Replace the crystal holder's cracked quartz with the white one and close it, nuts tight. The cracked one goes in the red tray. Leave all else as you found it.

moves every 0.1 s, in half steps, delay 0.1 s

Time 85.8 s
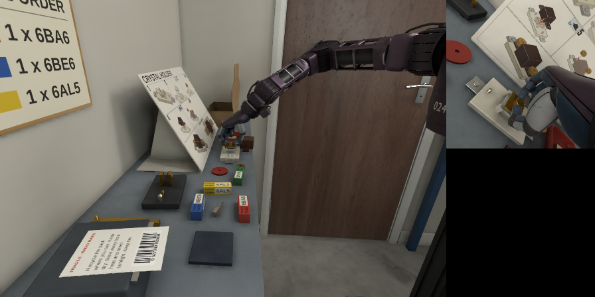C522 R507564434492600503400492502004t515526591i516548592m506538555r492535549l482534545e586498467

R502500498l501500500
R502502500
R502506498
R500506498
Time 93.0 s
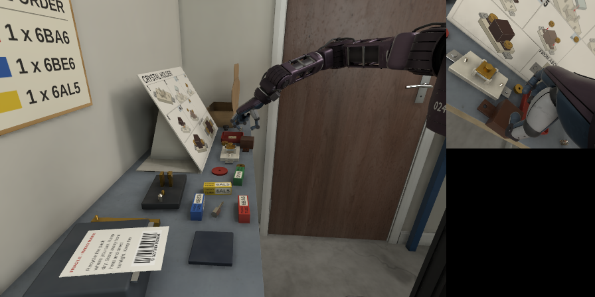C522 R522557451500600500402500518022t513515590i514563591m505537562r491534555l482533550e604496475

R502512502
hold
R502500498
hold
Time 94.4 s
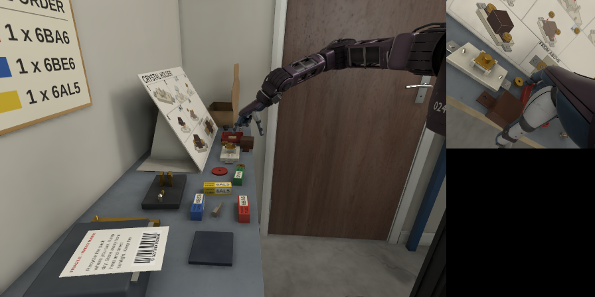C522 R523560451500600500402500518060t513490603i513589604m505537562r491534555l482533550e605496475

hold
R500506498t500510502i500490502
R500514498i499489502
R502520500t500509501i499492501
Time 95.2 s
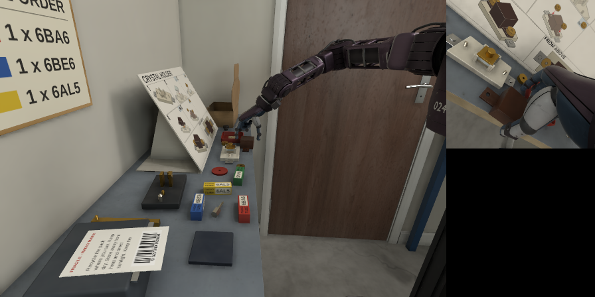C522 R523565451500600500402500518042t513502605i512576606m505537562r491534555l482533550e603497474

Rt500504500
Rt500504500i500497500
R502498498500498502500t500503500i500496500
Rt500503500
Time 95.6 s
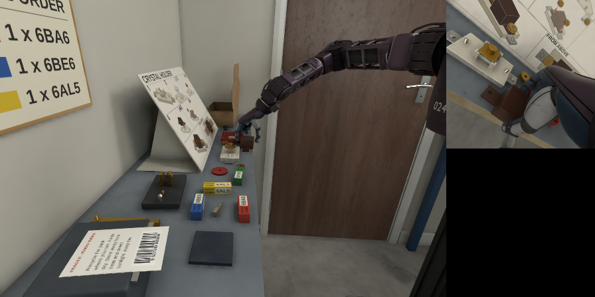C522 R523566451500600500402500519035t513507605i512572606m505537562r491534555l482533550e603497474

Rt500503500i500497500
Rt500504500i500496500
Rt500504500i500496500
Rt500504500i500496500
Rt500499500i500495500
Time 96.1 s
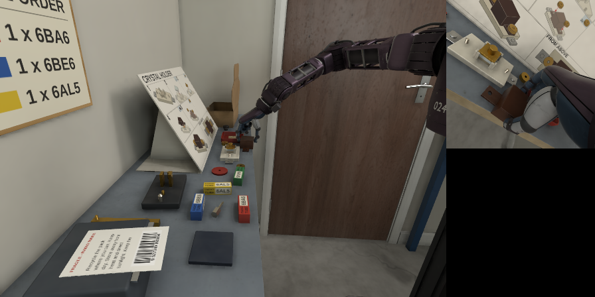C522 R523566451499600500402499518029t512511605i512567606m505537562r491534555l482533550e603497474

Rt500503500i500496500
R500490498t501508499i501492499m500500498r500500498l500500499
R502474498t501514498i501490498m500500497l501500498
R502454498r500500497
R499436496t501514498i501487498m500500497l501501498
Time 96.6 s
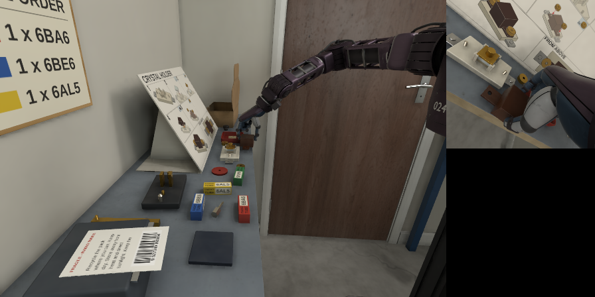C522 R523562452499600500402499518027t513512604i513566605m505537560r491534553l482533548e604497475

R491436486m500500497r500500498l501500498
R474454467502496498500r500500498l500500498
R457478444502490498500m500500497r500500498l500500498e445484481
R441492427500486500500e422484472
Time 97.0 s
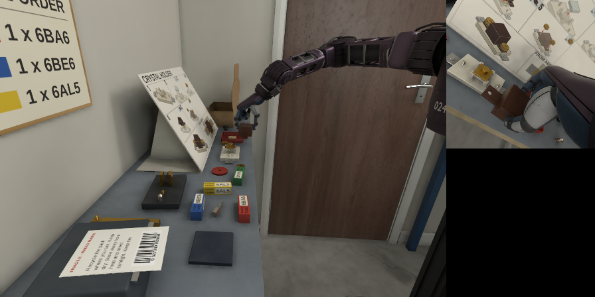C522 R519553446500600500401500516026t513512604i512566605m505537557r492534551l482533546e600494473

R439498423500486500500t500513498m500500498r500500498l500501498
R447500432500490500500m500500498r500501498
R463506451500492500500
R482516473
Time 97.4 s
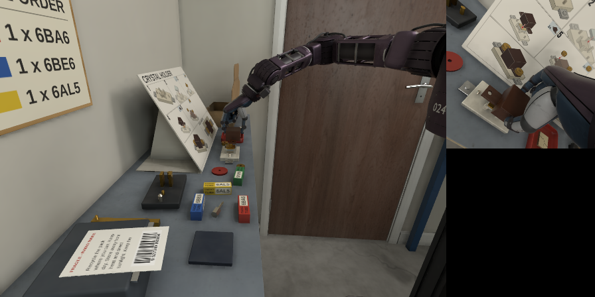C522 R508553434500600500400500508026t512512604i512566605m505537554r492535549l482534544e586492468

R496524491m500501499r500501498l500501499
R502522498
R502516498
hold
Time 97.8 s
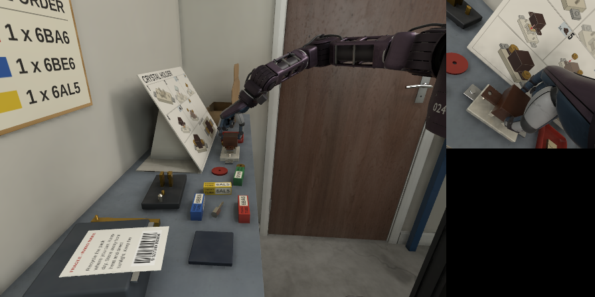C522 R507557433500600500400500507027t512512604i512566605m505538553r492535547l482535543e585494467

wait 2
R502500500
R502502500
R502506500
R502510498
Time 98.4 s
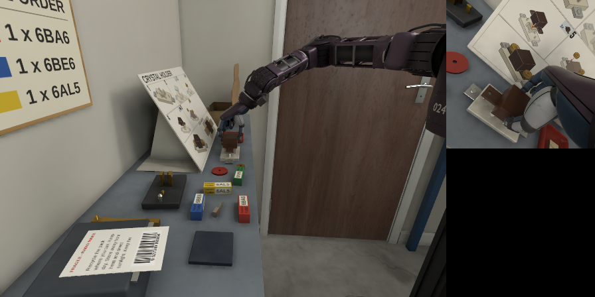C522 R507558433500600500400500507027t512512604i512566605m505538553r492535547l482535543e585494467

R502512498
R502510498
R502506498
R502506498
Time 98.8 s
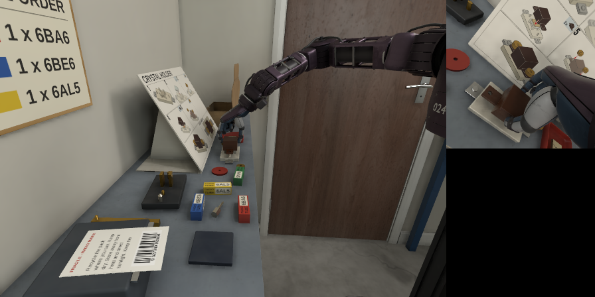C522 R507560433500600500400500507027t512512604i512566605m505538553r492535547l482535543e584495467

R502508498
R502510498
R502508498
R502506498
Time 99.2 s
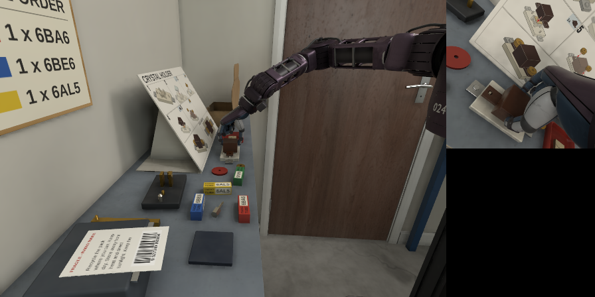C522 R507562433500600500400500508027t512512604i512566605m505538553r492535547l482535543e584496466

R502504498
hold
hold
hold
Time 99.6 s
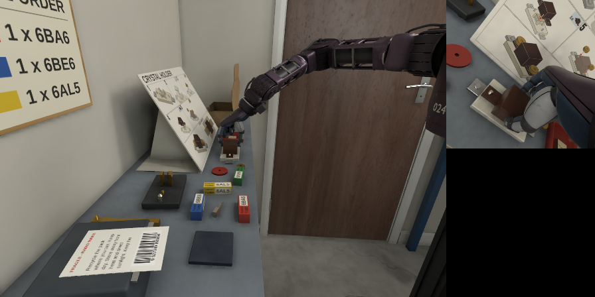C522 R507563433500600500400500507029t513511604i512567605m505538553r492535547l482535543e584497466

Rt501506499i501493499
Rt501500500i500499500
Rt500498500i500502500
Rt500496500i500504500
Rt500494500i500507500m500499502r500500501l500500501
Rt500495500i500505500m500500505r500498503l501498502
Rt500497500m500500505r500499505l500498504
R500490498m500500505l500499503
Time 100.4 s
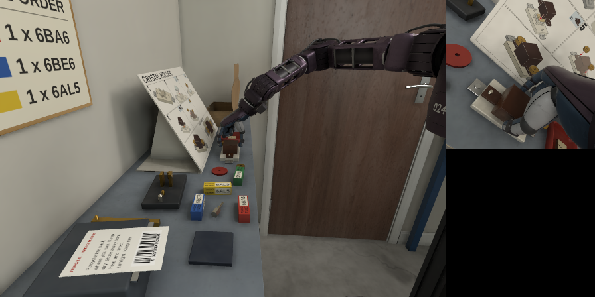C522 R507563433500600500400500507037t513506604i512573605m505537556r492534549l482534544e584497466

R500474498m500499504r500500502l500500502
R501462504t500506500i500495500m500499504r500500504l501500504
R499462513
R495472536i500495500
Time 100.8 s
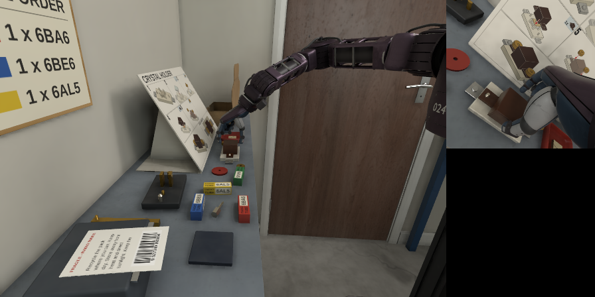C522 R507559433500600500400500507033t512508604i512571605m505536562r492534554l482533548e585495467

R486484566t500504500i500495500r500500501l500500501
R482494588t500504500i500495500e521494510
R481500592e516492507
R485510575500502502500t500501500
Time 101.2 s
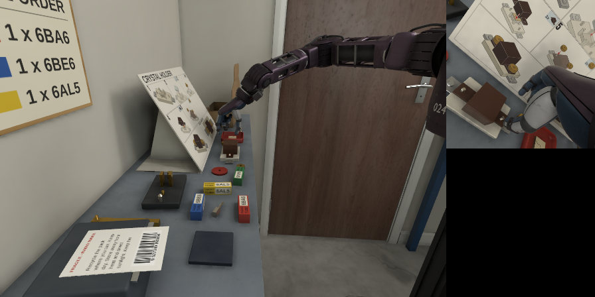C522 R504556446500600500400500507025t513513604i512565605m505536562r492534555l482533550e588493469

R492528547t500506499i501493499m500500499r500500499l500500499
R497540523t500501500i500498500m500501500r500499500l501500500
R499540506t501506499i501494499m500500499r500500499l500500499
R500530500t500499501i500503501m500500501r500500501l500500501
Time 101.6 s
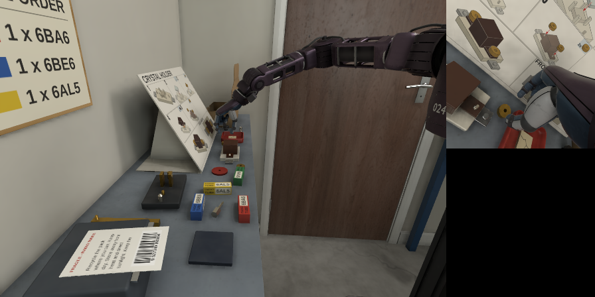C522 R503562455500600500400500508020t513516604i513561605m505537562r492534555l482533550e588496468

Ri500503500
hold
Rt500499500
hold
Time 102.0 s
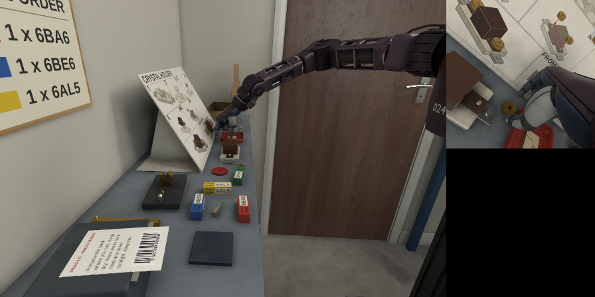C522 R503564455500600500400500508022t513516604i513563605m505536563r492534556l482533551e587497468

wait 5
R502508498
R502520498
R502526498
R502524498t500505500i500496500
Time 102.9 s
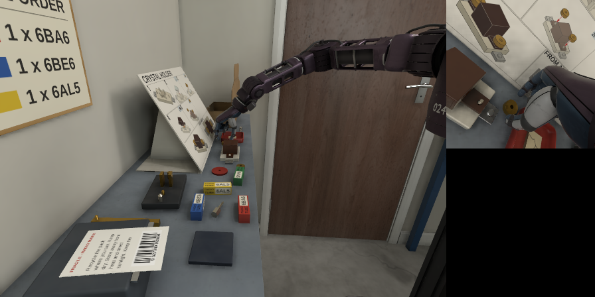C522 R503568455500600500400500508022t513516604i513563605m505536563r492534556l482533551e587498468

R502516498
Rt500505500i500496500
Rt500504500i500496500
R502498498500498500500t500504500
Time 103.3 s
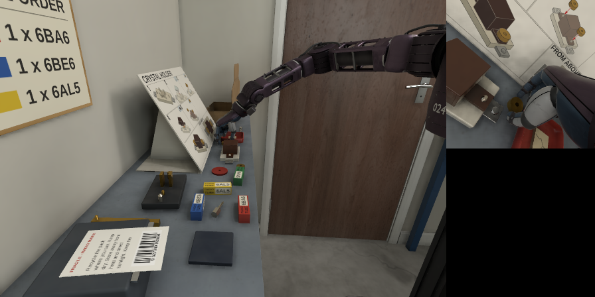C522 R503570455500600500400500508014t513521605i513559605m505536563r492534556l482533551e586499467

Rt500504500i500496500
R502498498500500500500t500504500i500496500
Rt500500499i499500500
Rt500504499i500496499m500500499r500500499l500500499
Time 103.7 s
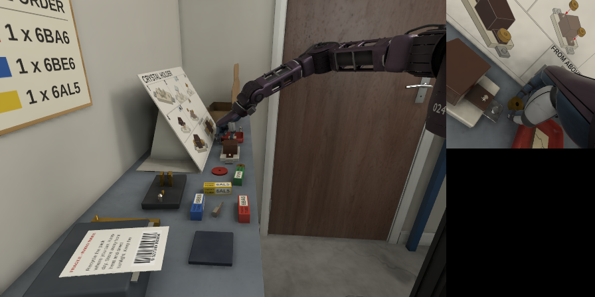C522 R503570455500600500400500508011t513523605i513557605m505536563r492534556l482533551e586499467

Rt501509498i501492498m500500498r500500497l500500498
Rt501512497i502489497m500500497l501500498
Rm500500497l501500498
R502488498t500511497i501488497m500500497r500500498l501500498
